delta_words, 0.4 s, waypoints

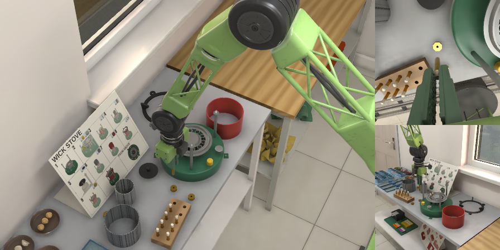R -39 1320 987, 0 100 0, 54 0 84, 7. Base. Camera 1445, 0 75 66, 100 0 0

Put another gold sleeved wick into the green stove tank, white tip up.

R right 15 up 22 away 113 cw 2 close 1 B500500500
